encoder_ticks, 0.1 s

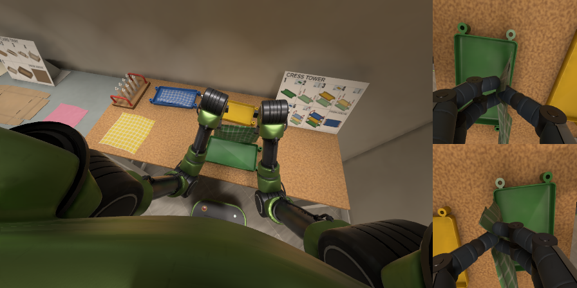R joints -20 14 128 -15 -103 -166, 498 -94 195, 0 0 -100, -100 3 0, 0, tips 0 -17 142, 12 -6 143, -12 -6 143. L joints -20 14 128 -14 -103 -166, 499 98 195, 0 0 -100, 100 3 0, 0, tips 0 1 143, 12 -14 143, -12 -10 147. Torso joints 638. Base. Camera 96 15 775, 45 10 -89, 22 -97 0
1815,2203,3504,1882,874,159,0,0,-17,142,12,-6,143,-12,-6,143,1821,2202,3504,1887,875,156,0,0,1,143,12,-14,143,-12,-10,147,638,0,0,2048

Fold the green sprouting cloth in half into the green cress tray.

1814,2199,3503,1881,878,161,0,0,6,130,12,-23,132,-12,-23,132,1821,2200,3503,1887,879,156,0,0,-26,124,12,1,137,-12,17,133,638,0,0,2048
